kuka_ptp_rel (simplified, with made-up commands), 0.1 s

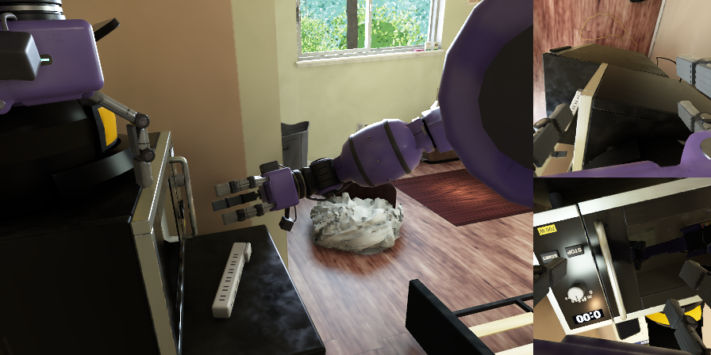R joints 126 67 -105 81 -140 -40 -103, 788 0 134, 31 95 -7, -85 31 42, 128. L joints 162 92 -89 103 117 -110 48, 549 264 310, 0 0 -100, 0 100 0, 128. Torso joints 179. Camera 173 295 451, 77 -53 -36, -59 -81 -7

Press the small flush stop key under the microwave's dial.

R: PTP_REL {A1 0.08, A2 0.93, A3 -0.10, A4 0.63, A5 -0.28, A6 -0.26, A7 0.14}
L: PTP_REL {A1 0.03, A2 -0.09, A3 0.02, A4 0.03, A5 0.03, A6 0.00, A7 0.10}
